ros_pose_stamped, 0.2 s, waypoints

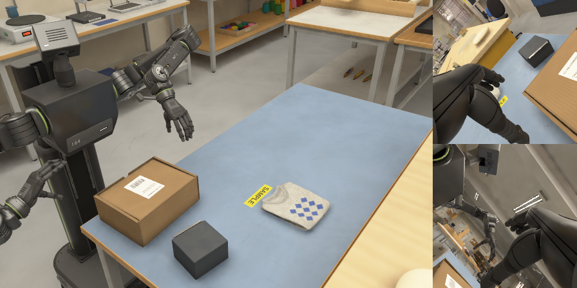R 364 -251 235, 5 92 -40, -21 40 89, 81, tips 13 -11 103, 18 89 104, 3 90 105, -10 91 103, -24 88 86. L 443 131 225, 13 -4 -99, -96 23 -14, 81, tips 13 11 103, 18 -90 104, 3 -90 105, -11 -90 102, -24 -87 86. Base. Camera 1257 -591 882, -56 63 -55, 77 64 -4
right_pose: {position: {x: 0.3640, y: -0.2512, z: 0.2353}, orientation: {x: -0.074, y: 0.832, z: 0.544, w: 0.077}}
right_gripper: {position: 0.0806}
right_thumb: {thumb_x: 0.0126, thumb_y: -0.0106, thumb_z: 0.1032}
right_index: {index_x: 0.0179, index_y: 0.0892, index_z: 0.1042}
right_middle: {middle_x: 0.0028, middle_y: 0.0897, middle_z: 0.1049}
right_ring: {ring_x: -0.0102, ring_y: 0.0906, ring_z: 0.1025}
right_little: {little_x: -0.0239, little_y: 0.0877, little_z: 0.0859}
left_pose: {position: {x: 0.4429, y: 0.1312, z: 0.2253}, orientation: {x: -0.620, y: 0.782, z: -0.056, w: 0.040}}
left_gripper: {position: 0.0806}
left_thumb: {thumb_x: 0.0127, thumb_y: 0.0105, thumb_z: 0.1029}
left_index: {index_x: 0.0177, index_y: -0.0895, index_z: 0.1041}
left_middle: {middle_x: 0.0032, middle_y: -0.0898, middle_z: 0.1050}
left_ring: {ring_x: -0.0109, ring_y: -0.0902, ring_z: 0.1024}
left_little: {little_x: -0.0236, little_y: -0.0875, little_z: 0.0857}
base: {forward: 0.0000, left: 0.0000, turn_left: 0.000}

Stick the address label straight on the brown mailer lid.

right_pose: {position: {x: 0.3640, y: -0.2511, z: 0.2353}, orientation: {x: -0.074, y: 0.833, z: 0.544, w: 0.077}}
right_thumb: {thumb_x: 0.0128, thumb_y: -0.0102, thumb_z: 0.1031}
right_index: {index_x: 0.0179, index_y: 0.0893, index_z: 0.1037}
right_middle: {middle_x: 0.0029, middle_y: 0.0899, middle_z: 0.1049}
right_ring: {ring_x: -0.0101, ring_y: 0.0905, ring_z: 0.1026}
right_little: {little_x: -0.0239, little_y: 0.0878, little_z: 0.0860}
left_pose: {position: {x: 0.4394, y: 0.1599, z: 0.2328}, orientation: {x: -0.609, y: 0.790, z: -0.058, w: 0.049}}
left_index: {index_x: 0.0176, index_y: -0.0895, index_z: 0.1041}
left_middle: {middle_x: 0.0033, middle_y: -0.0898, middle_z: 0.1049}
left_ring: {ring_x: -0.0108, ring_y: -0.0903, ring_z: 0.1023}
left_little: {little_x: -0.0236, little_y: -0.0876, little_z: 0.0856}
base: {forward: -0.0001, left: 0.0000, turn_left: 0.000}
